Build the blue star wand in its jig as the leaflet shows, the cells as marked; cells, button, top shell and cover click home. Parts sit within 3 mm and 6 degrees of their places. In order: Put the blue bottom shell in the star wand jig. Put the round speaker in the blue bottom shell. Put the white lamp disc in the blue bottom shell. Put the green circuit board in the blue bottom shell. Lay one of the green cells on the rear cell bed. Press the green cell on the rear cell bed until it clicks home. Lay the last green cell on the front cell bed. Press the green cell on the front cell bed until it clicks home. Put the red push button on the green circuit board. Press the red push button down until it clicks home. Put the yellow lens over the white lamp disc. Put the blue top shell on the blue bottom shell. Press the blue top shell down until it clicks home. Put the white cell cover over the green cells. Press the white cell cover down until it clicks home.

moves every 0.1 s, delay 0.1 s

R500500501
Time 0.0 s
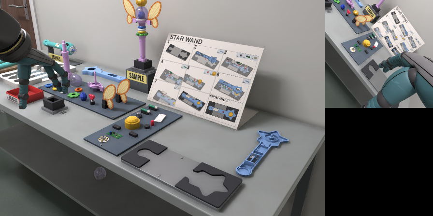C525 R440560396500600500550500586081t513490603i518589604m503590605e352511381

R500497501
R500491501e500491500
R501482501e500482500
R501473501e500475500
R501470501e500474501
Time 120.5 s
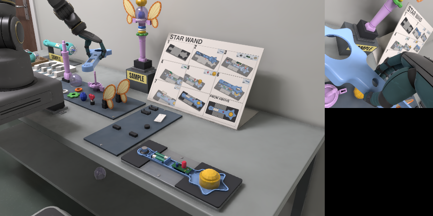C525 R433588560499600501599501489031t513517604i520561605m506561605e384485508

R513500434499529500500
R516500435499530500500
R518500435499531500500
R520501436499532500500
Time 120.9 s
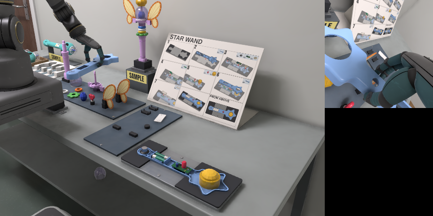C525 R437587540499600501591501458031t513517604i520561605m506561605e386483501

R522501437500533500500
R523500438500533500500
R524500437499533500500
R522501434498534500500
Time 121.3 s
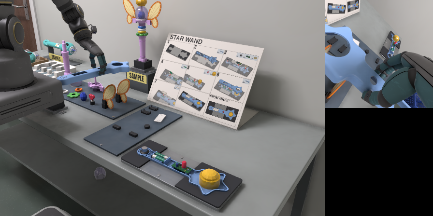C525 R446587515500600502563502423031t520517604i521561605m506560605e390482496

R522501434498534500500
R521501435498534501500
R522500436499533501500
R525501438499533500500
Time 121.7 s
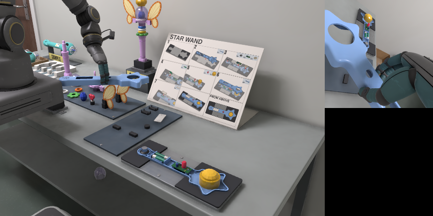C525 R453588491500600501525501403029t524518604i519562605m505558604e395483498

R529503441499533499500
R534509448499533499500
R540516457500532499500t498521494i499489498
R544525469500529500500
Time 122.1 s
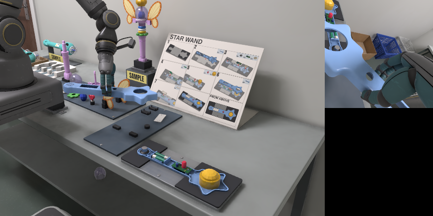C525 R464590470500600501483501402031t517518605i520561605m505560605e411492506

R546531480500527500500
R547535489500525500500t502521494i499489497
R545535493500523499500
R538530495500519499500
